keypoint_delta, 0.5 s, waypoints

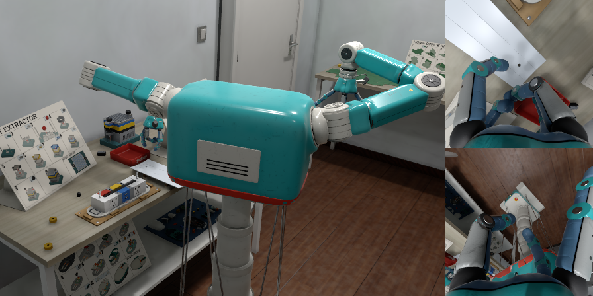R 454 553 1575, 0 100 0, -32 0 -95, 19, tips 0 -16 123, 93 0 111, 0 16 123, -96 0 108. L -261 794 1736, -14 96 -25, -57 -28 -77, 0, tips 0 -18 99, 28 0 123, 0 -19 87, -28 0 123. Base. Camera 912, 2 41 91, 100 -4 0

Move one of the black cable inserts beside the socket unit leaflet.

R500500500501500504499500496t500500500i503500497m500500500r500500500 L455500516504504511488501519t500496491i500500500m500500503r500500500
